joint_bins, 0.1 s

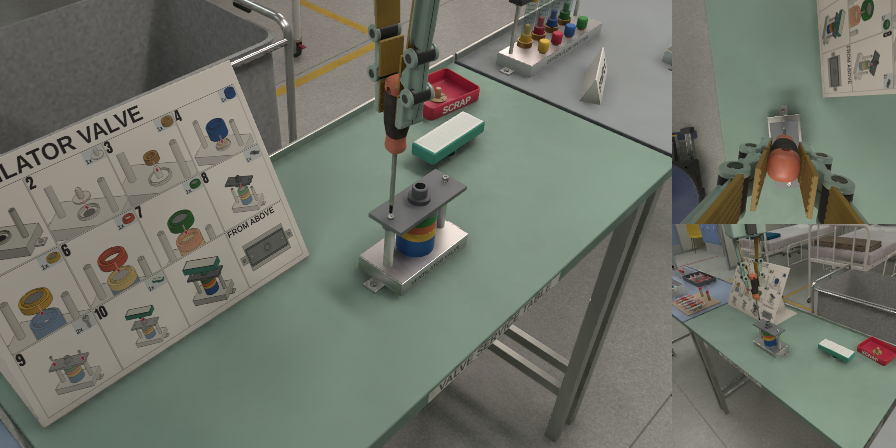R joints -31 45 65 0 70 -45, 840 492 293, 0 0 -100, 97 -24 0, 31. Torso joints 156. Camera 379 1066 736, 53 -54 -66, -71 -70 0

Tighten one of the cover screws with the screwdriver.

129 128 128 130 129 95 0 128
